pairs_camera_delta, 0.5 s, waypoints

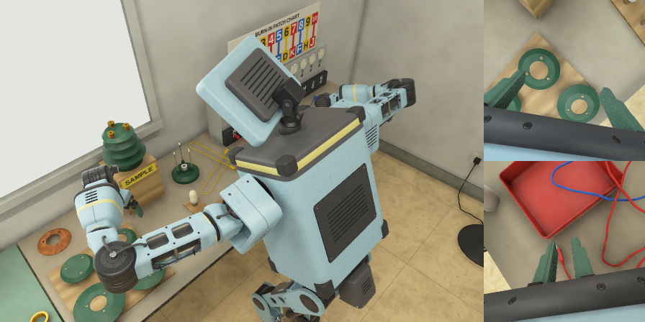R 258 -99 1674, -45 75 48, -33 -64 69, 22. L -398 168 1244, 10 56 83, 97 14 -21, 110. Base. Camera 1163, -3 -73 -68

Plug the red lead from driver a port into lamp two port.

R: position x=+20 y=+34 z=+14 rotation rx=-0.2 ry=-5.8 rz=-6.0 | L: position x=+0 y=+0 z=+0 | base forward=+0 left=+0 turn_left=+0.0
